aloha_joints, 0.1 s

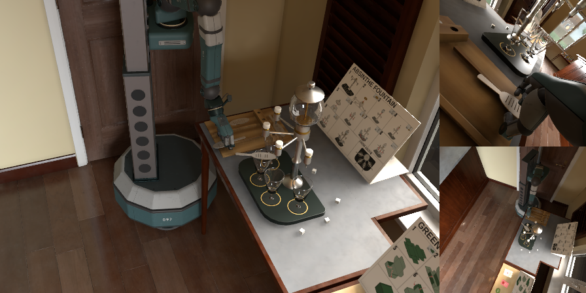R joints 68 63 117 -37 2, 255 -430 11, 2 1 -100, 35 -94 0, 27, tips 16 18 106, 17 76 107, 6 43 74. Torso joints 706. Base. Camera 17 -1964 1415, 10 73 -67, 99 -11 4
[1.179, 1.092, 2.045, -0.640, 0.042, 0.28, 0.016, 0.018, 0.106, 0.017, 0.076, 0.107, 0.006, 0.043, 0.074, 0.706, 0.000, 0.000, 0.000]

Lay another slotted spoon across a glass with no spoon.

[1.180, 1.092, 2.044, -0.639, 0.044, 0.26, 0.016, 0.021, 0.106, 0.017, 0.073, 0.107, 0.006, 0.043, 0.074, 0.706, 0.000, 0.000, 0.000]
